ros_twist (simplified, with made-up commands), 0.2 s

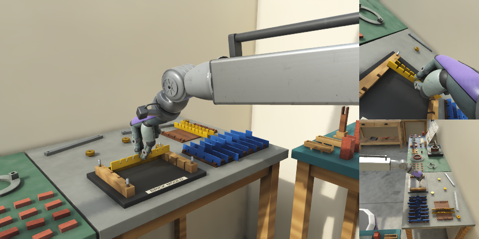R 868 243 51, 9 3 -100, 98 17 10, 0, tips 15 45 120, 24 56 121, 7 56 123, -8 29 64, -17 31 56. Base. Camera 218 519 337, 83 -49 -27, -51 -86 -1

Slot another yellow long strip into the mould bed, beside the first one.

twist: {linear: {x: 0.002, y: 0.000, z: -0.006}, angular: {x: 0.00, y: 0.00, z: 0.00}}
gripper: {position: 0.000}
thumb: {thumb_x: 0.000, thumb_y: 0.000, thumb_z: 0.000}
index: {index_x: 0.000, index_y: 0.000, index_z: 0.000}
middle: {middle_x: 0.000, middle_y: 0.000, middle_z: 0.000}
ring: {ring_x: 0.000, ring_y: 0.000, ring_z: 0.000}
little: {little_x: 0.000, little_y: 0.000, little_z: 0.000}
cmd_vel: {linear: {x: 0.000, y: 0.000}, angular: {z: 0.00}}
